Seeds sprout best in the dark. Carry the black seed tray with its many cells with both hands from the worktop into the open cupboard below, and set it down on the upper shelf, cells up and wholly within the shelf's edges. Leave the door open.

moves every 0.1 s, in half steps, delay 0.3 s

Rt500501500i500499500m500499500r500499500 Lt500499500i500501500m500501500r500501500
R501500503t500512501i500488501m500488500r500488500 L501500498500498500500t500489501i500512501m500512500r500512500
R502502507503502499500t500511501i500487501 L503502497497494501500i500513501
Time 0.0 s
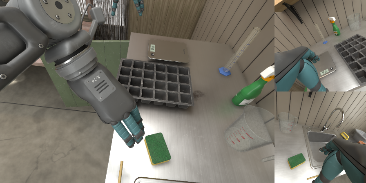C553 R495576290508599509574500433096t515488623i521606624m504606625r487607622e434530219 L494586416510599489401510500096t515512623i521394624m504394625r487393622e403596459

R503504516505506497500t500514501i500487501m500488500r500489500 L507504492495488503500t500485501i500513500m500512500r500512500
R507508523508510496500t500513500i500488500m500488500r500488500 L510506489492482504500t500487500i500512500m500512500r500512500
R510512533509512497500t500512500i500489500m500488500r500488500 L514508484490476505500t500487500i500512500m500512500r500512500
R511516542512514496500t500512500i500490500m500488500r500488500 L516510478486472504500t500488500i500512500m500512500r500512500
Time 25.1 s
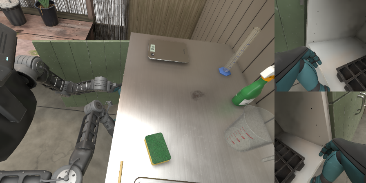C553 R498715342561572533529518406065t515507624i521587626m504586625r488587621e452659265 L501712393559574466471480406064t515493624i521413625m504414625r488413621e394723411

hold
hold
hold
hold
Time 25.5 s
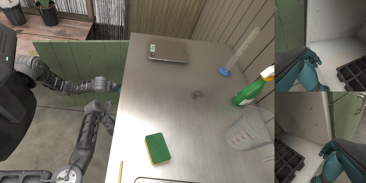C553 R498715343561572533529518406065t515507624i521587626m504586625r488587621e452659265 L501712393558574466471480406064t515493624i521413625m504414625r488413621e394723411

hold
hold
hold
hold
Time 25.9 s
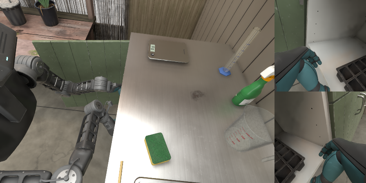C553 R498715343561572533529518406065t515507624i521587626m504586625r488587621e452659265 L501712393558574466471480406064t515493624i521413625m504414625r488413621e394723411

done
